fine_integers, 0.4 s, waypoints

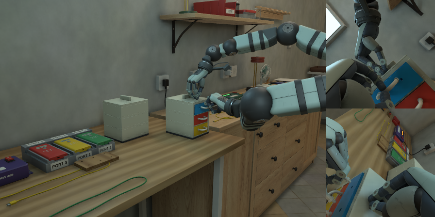R 662 -135 167, 1 0 -100, 52 86 0, 0, tips 11 35 103, 18 41 105, 4 41 105, -10 42 102. L 603 -109 130, 71 -36 -61, -60 15 -79, 0, tips 16 -31 90, 17 -44 92, 6 -37 54, -8 -35 48. Base. Camera 246 1009 399, 44 -87 -23, -89 -45 0
66239,-13492,16724,8372,30188,-24,0,1128,3526,10315,1831,4083,10512,353,4102,10463,-1022,4219,10196,60319,-10923,13046,-14516,20328,-10943,0,1555,-3056,9015,1686,-4416,9160,576,-3699,5417,-831,-3524,4834,0,0,0

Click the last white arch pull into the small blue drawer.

66169,-13547,15740,8308,30325,-115,0,1325,4508,10023,1731,3611,10304,350,3930,10411,-1022,4273,10195,60470,-10921,12987,-14523,20341,-10929,29,1642,-3392,8890,1718,-3968,8872,573,-3699,5484,-829,-3527,4827,16,16,0
